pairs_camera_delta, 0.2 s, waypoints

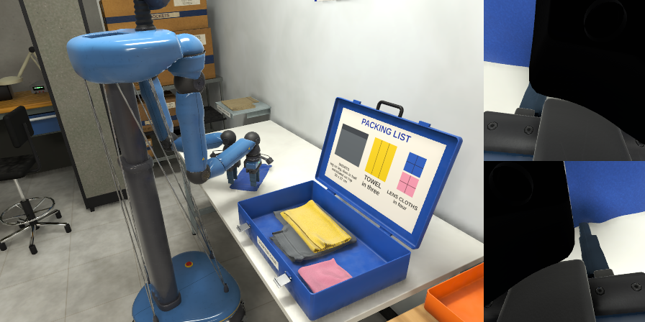R 65 100 1631, 8 89 46, 35 -45 82, 37. L -46 90 1671, 8 89 46, -35 45 -82, 37. Base. Camera 850, -7 -90 -43

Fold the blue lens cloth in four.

R: position x=-1 y=+3 z=+0 rotation rx=+0.0 ry=-0.1 rz=+0.0 | L: position x=-1 y=+4 z=-4 rotation rx=-0.3 ry=+0.0 rz=-0.1 grip=-1 | base forward=+0 left=+0 turn_left=+0.0
